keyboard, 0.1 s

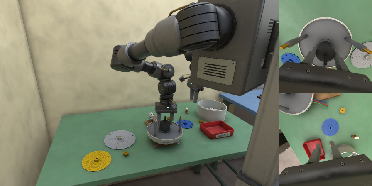R 332 404 965, 0 100 0, -25 0 97, 32. L 138 482 818, 0 100 0, -100 0 -8, 57. Base. Camera 596, 0 35 94, 100 0 0

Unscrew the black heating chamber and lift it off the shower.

L> f1 e12 z11
